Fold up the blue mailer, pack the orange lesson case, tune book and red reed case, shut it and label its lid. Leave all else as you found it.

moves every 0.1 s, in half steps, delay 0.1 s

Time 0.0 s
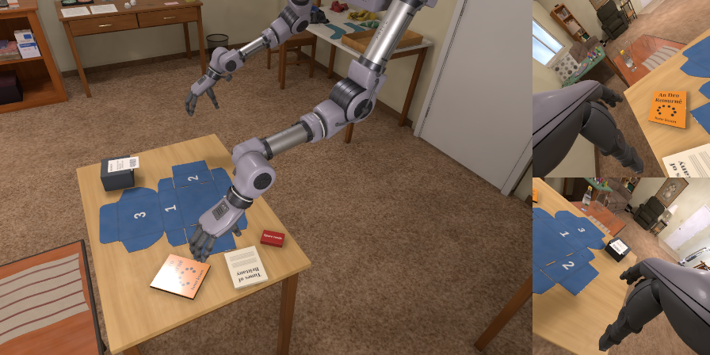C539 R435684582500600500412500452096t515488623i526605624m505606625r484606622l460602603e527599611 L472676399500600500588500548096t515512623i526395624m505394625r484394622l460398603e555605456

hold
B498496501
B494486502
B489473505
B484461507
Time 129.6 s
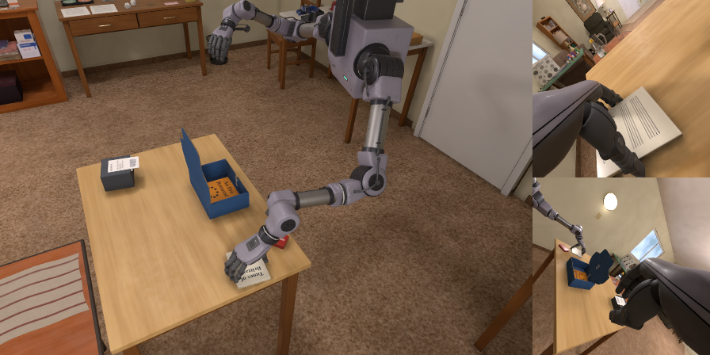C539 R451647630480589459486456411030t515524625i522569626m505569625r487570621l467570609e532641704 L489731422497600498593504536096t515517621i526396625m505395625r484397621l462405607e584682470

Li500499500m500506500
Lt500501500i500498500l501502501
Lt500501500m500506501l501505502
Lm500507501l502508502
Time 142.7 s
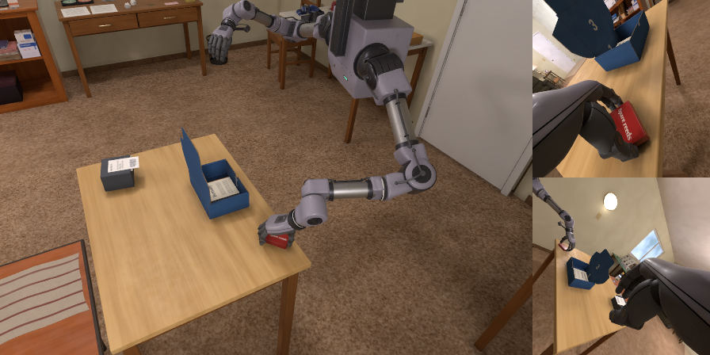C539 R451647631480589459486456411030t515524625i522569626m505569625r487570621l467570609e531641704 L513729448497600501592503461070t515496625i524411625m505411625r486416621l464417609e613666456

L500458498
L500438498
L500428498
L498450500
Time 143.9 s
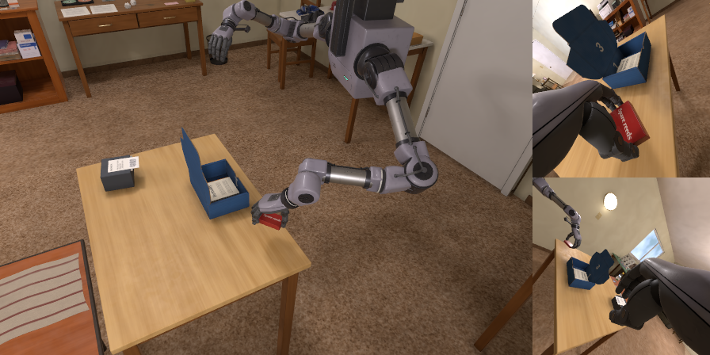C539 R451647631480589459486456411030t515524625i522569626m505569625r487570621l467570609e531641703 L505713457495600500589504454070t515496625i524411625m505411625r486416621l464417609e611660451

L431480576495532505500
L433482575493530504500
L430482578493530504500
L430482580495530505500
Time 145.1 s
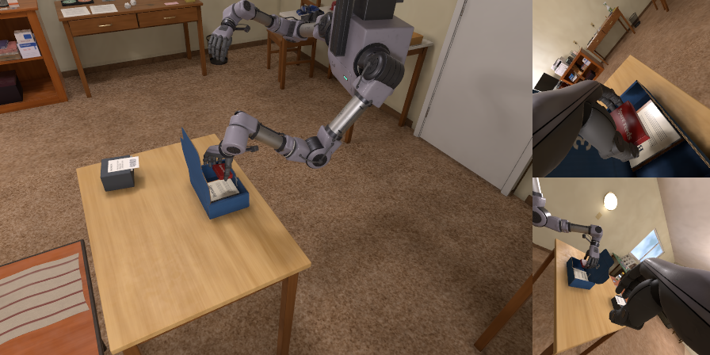C539 R451647631480589459486456411030t515524625i522569626m505569625r487570621l467570609e531641703 L460703507483599495545503411070t515496625i524411625m505411625r486416621l464417609e546685512

hold
hold
L496526499503502495500
L492550500505502489500
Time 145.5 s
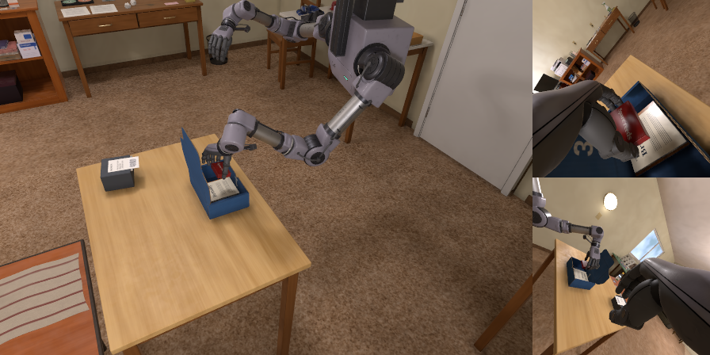C539 R451647631480589459486456411030t515524625i522569626m505569625r487570621l467570609e531641703 L459705508485599495544503410070t515496625i524411625m505411625r486416621l464417609e544684514

L492558500505502489500
L492554500507502489500
L492552500507502489500
L495544497505500489500
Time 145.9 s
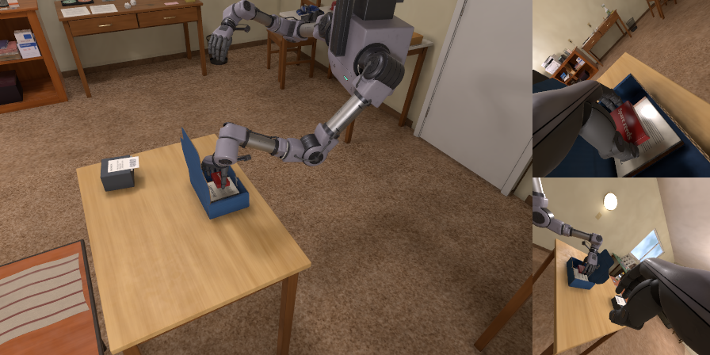C539 R451647631480589459486456411030t515524625i522569626m505569625r487570621l467570609e532641704 L458717508494600500543503410070t515496625i524411625m505411625r486416621l464417609e542683512

L497538497504500491500
L498528500504500493500t502487500i499508500m500505499
L500516500t501496500i500503500m500502500
Lt500501500i500499500m500499500
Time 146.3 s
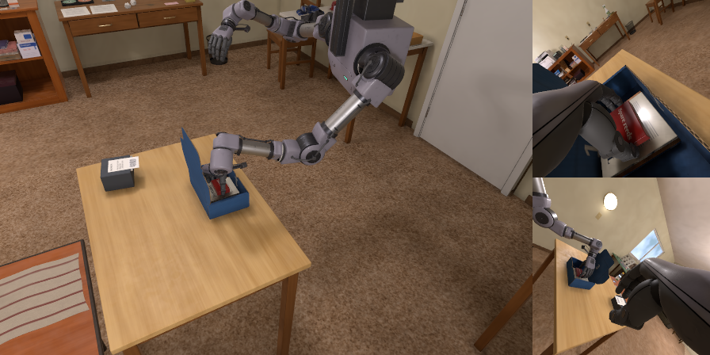C539 R451647631480589459486456411030t515524625i522569626m505569625r487570621l467570609e532641704 L458724508500600503543503410070t516496625i524411625m505411625r486416621l464417609e540681510

Lr500499500l500499500
Li500499500m500499500r500498500l500498500
Lt499500500i500499500m500499500
Lt500502500i500497500m500497500r500496500l500498500
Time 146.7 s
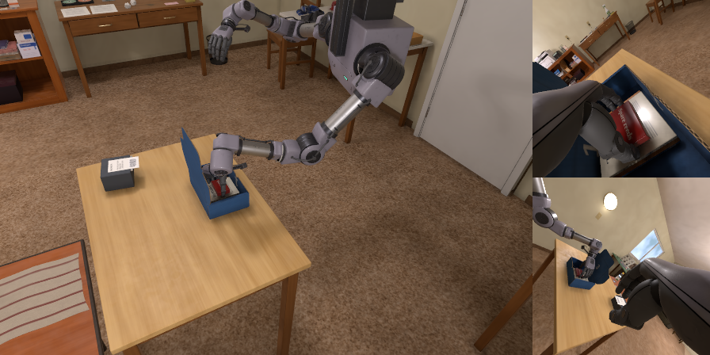C539 R451647631480589459486456411030t515524625i522569626m505569625r487570621l467570609e531641704 L458724507499600503543503410074t515498625i525409625m505409625r486415621l464415609e540681510

Lt500507500i501493500m500492500r499491500l499493499
Lt500507500i501493500m500492500r499488500l498490498
Lr499490500l498491497
Li500498500
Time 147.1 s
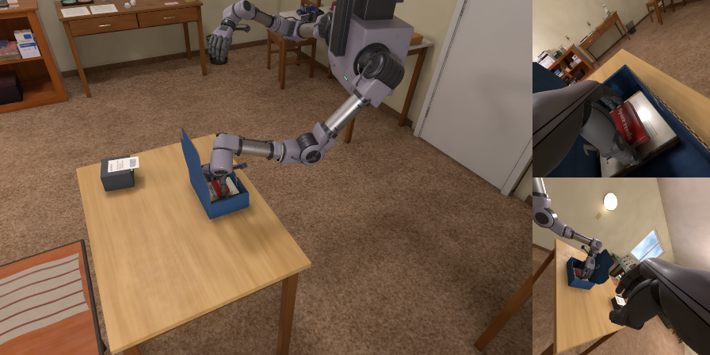C539 R451647631480589459486456411030t515524625i522569626m505569625r487570621l467570609e531641703 L458724507499600503543503410089t515506625i525402625m505401625r485403622l462406607e540681510

hold
Lr500499500
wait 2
L502468500499500506500
L505438503495500511500
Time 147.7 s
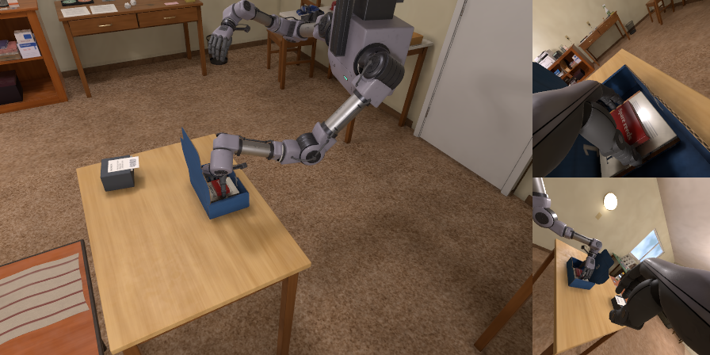C539 R451647631480589459486456411030t515524625i522569626m505569625r487570621l467570609e531641703 L458724507499600503543503410090t515506625i525401625m505401625r485401622l461403606e540681510

L509428506492500515500
L514430511494500517500t500499500i500502500m500502500r500502500l500501501
L540454532511504513500t500495500i500505500m500505500r501506500l501504502
L567478555531510507500t500492500i499508500m500508500r501509500l501507503
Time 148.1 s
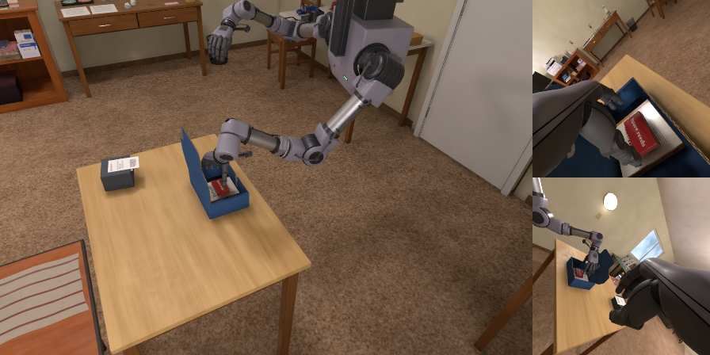C539 R451647631480589459486456411030t515524625i522569626m505569625r487570621l467570609e531641703 L460708510486599499543505410088t515505625i525402626m505402625r485402622l462404606e547686513

L583490567540512505500t500490500i499509500m500510500r501510500l502508503
L583490569542514506500t500490500i499510500m500511500r501510500l502509502
L582490570544514506500t500490500i499511500m500511500r501510500l502510501
L580490570546512507500t500490500i499511500m500511500r501510500l502510500
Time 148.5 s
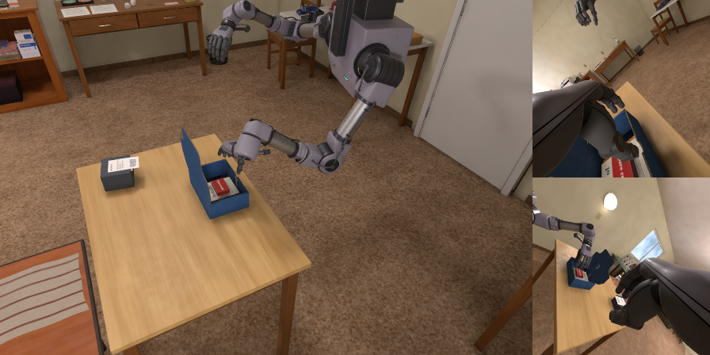C539 R451647631480589459486456411030t515524625i522569626m505569625r487570621l467570609e531641703 L477704525483594528533532411064t515493625i524414626m505414625r486415622l464415610e565694512

L583490569544512506500t500491500i499511500m500511500r501511500l502509500
L577492565542512506500t500491500i499510500m500511500r501511500l502509500
L548496542528508502500t500491500i499510500m500511500r501511500l502510500
Lt500490500i499506500m500505500r500505500l502510500
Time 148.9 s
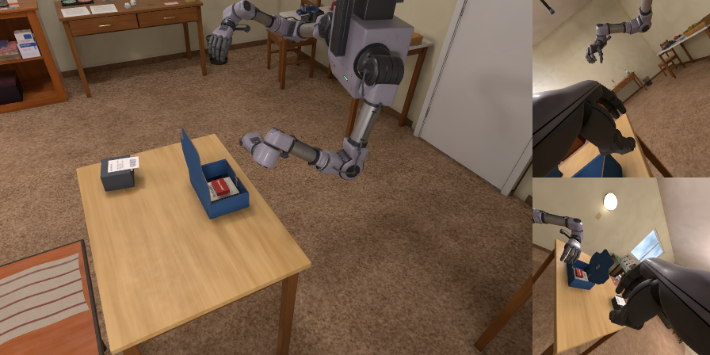C539 R451647631480589459486456411030t515524625i522569626m505569625r487570621l467570609e531641703 L494702540482581555524558422038t515482625i523428626m505429625r487429622l467427610e581698512

Lt500490500i499506500m500505500r500505500l501504500
L498500500t500498499i500503499m500502499r500504500l501503500
Lt500493498i499507499m500505499
Lt500497500i500502500m500502500 B501500501
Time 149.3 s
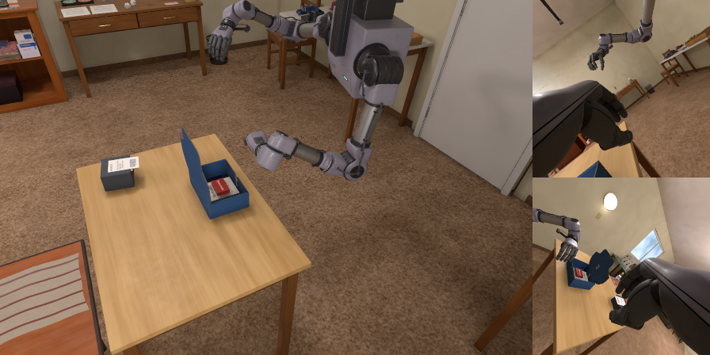C539 R451647631480589459486456411030t515524625i522569626m505569625r487570621l467570609e531641703 L494702541482580557524560424023t515473624i522435625m505435625r488435622l468435610e581698511

Lt500495499i500501500m500500501 B508502508
Lt500502501m500500501 B521506521
Lt499500500 B536511535
Lt500501501 B547514545
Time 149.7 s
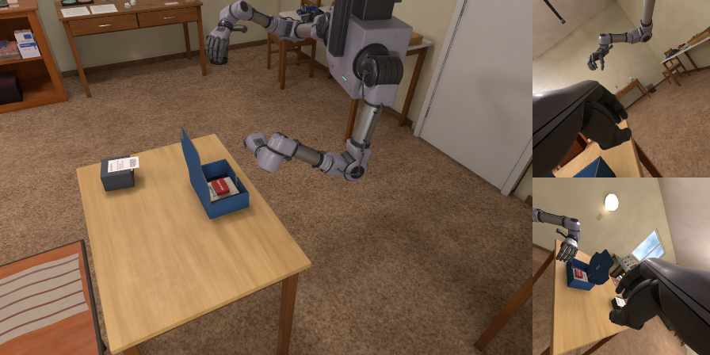C539 R444648622482589459490456411030t515524625i522569626m505569625r487570621l467570609e516640696 L491702534480580557527560425018t515470624i522437625m505436626r488436622l468435610e577698507

Li500499500 B552516550
B552516551
B546514546
B537511537
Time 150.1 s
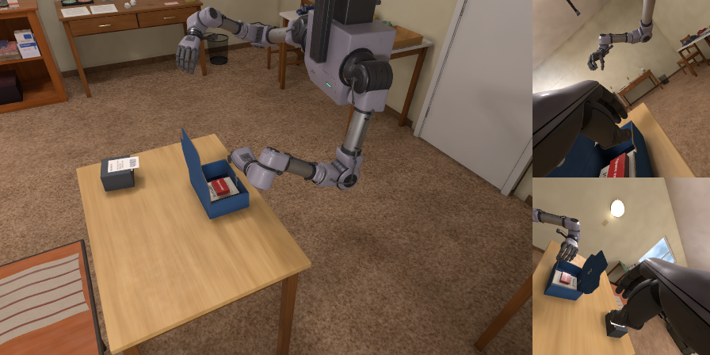C539 R419647587488589456503456410030t515524625i522569626m505569625r487570621l467570609e480641671 L478702507472580553538560430018t515470625i522437625m505436626r488436622l468435610e568698493

B524507523
hold
hold
hold
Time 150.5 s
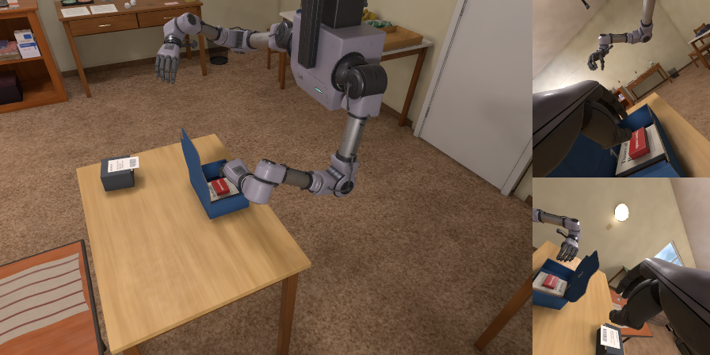C539 R410647572491589455509456411030t515524625i522569626m505569625r487570621l467570609e470641663 L474701495469580551542560432018t515470625i522436625m505436626r488436622l468435610e566698489

hold
hold
hold
hold
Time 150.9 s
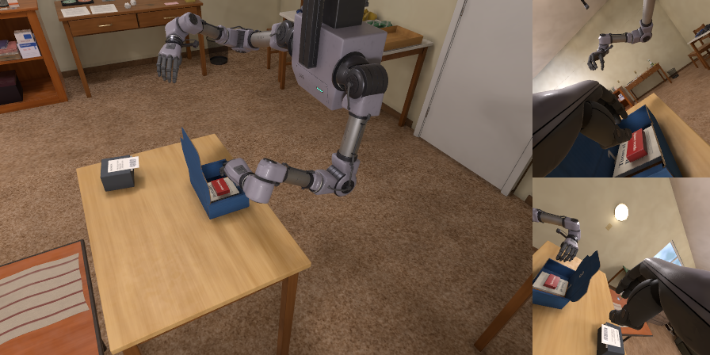C539 R411647573490589455508456411030t515524625i522569626m505569625r487570621l467570609e471641664 L475702496469580551542560432018t515470625i522436625m505436626r488436622l468435610e566698490

R505542482495492497500t500504500i500497500m500498500r500498500l500498500 L500504500
R509586462488484492500t500506500i499494500m500495500r500496500l501495500 L495512506t500501500i500499501m500499500r500499500l500499500
R511604452487482491500t500503500i500497500m500498500r500495500 L479530536t500502500m500498500r500498500l500498500
R512600455487482491500t501509498i500496499m500498499r500496500l501496500 L464548569i500499500
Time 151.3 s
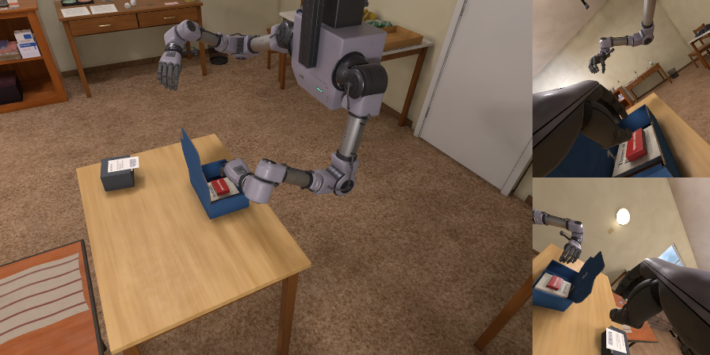C539 R412657569496587451512452413024t515527625i522566626m505567625r487568621l468568609e471650658 L474703497469580551542560432019t515470625i522436625m505436626r488436622l468435610e566698491

R509600462488482492500t500502500i500499500m500498500r500499500l500499500 L470562563
R510600458488480492500t500504499i500497500m500498500r500499500l500499500 L484564530
R514602451487480491500t500508498i500494499m500497500 L498556504
R512602450488482489500t500498500i500500499m500499500 L500546500
